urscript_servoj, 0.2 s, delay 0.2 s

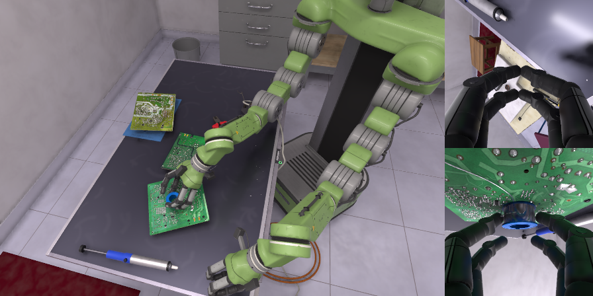R joints -23 41 37 34 135 86 94, 788 18 65, 70 -6 -71, 10 99 2, 42, tips 19 -28 147, 18 31 148, -18 25 146, -18 -25 146. L joints 17 49 25 45 52 -101 -2, 796 318 90, 62 -19 -76, -71 28 -64, 0, tips 18 9 143, 18 -5 144, -18 -7 143, -18 7 143. Torso joints 328. Camera 856 473 818, -32 -56 -77, -86 52 -2
servoj([-0.4088, 0.7119, 0.6419, 0.6013, 2.3492, 1.4964, 1.6409]) # right
rq_move(169) # right
set_thumb([0.019, -0.028, 0.147]) # right
set_index([0.018, 0.031, 0.148]) # right
set_middle([-0.018, 0.025, 0.146]) # right
set_ring([-0.018, -0.025, 0.146]) # right
servoj([0.2901, 0.8489, 0.4352, 0.7868, 0.9133, -1.7616, -0.0265]) # left
rq_move(255) # left
set_thumb([0.018, 0.009, 0.143]) # left
set_index([0.018, -0.005, 0.144]) # left
set_middle([-0.018, -0.007, 0.143]) # left
set_ring([-0.018, 0.007, 0.143]) # left
set_torso([0.328])

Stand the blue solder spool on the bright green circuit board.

rq_move(122) # right
set_thumb([0.019, -0.041, 0.146]) # right
set_index([0.018, 0.041, 0.147]) # right
set_middle([-0.018, 0.041, 0.146]) # right
set_ring([-0.018, -0.041, 0.146]) # right
set_thumb([0.018, -0.007, 0.135]) # left
set_index([0.018, 0.017, 0.130]) # left
set_middle([-0.018, 0.015, 0.130]) # left
set_ring([-0.018, -0.015, 0.130]) # left
